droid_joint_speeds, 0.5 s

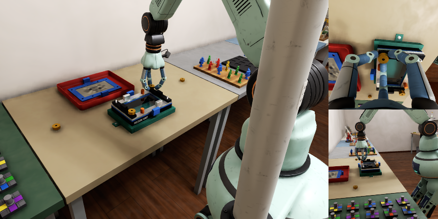R joints 10 31 102 2 38 -167, 476 -83 78, 0 0 -100, -91 41 0, 28, tips 0 -22 146, 19 11 147, -19 11 147. Torso joints 268. Base. Camera -133 478 509, 57 -61 -55, -69 -72 8

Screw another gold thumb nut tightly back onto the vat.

[0.00, 0.00, 0.00, 0.00, 0.00, 0.14, 0.96, 0.000, 0.011, -0.005, -0.015, -0.009, -0.008, 0.019, -0.010, -0.009, 0.000, 0.000, 0.000, 0.000]
